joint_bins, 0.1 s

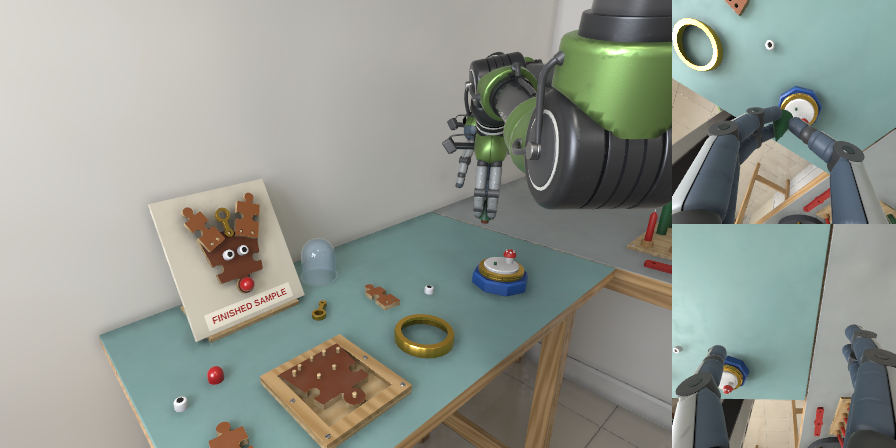R joints 7 29 62 38 -105 73, 616 -222 164, 0 0 -100, 26 -97 0, 126, tips 0 -75 146, 12 74 147, -12 74 147. L joints -36 2 101 10 -68 163, 435 -49 167, -5 6 -100, 62 -78 -8, 8, tips 0 13 144, 12 -11 147, -12 -13 147. Torso joints 809. Base. Camera -72 564 439, 81 -46 -36, -51 -86 -4

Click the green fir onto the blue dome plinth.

128 128 128 128 128 128 255 128 128 128 128 128 128 128 128 128 126 129 120 128 137 127 0 128 128 128 128 128 128 128 128 128 128 128 128 128
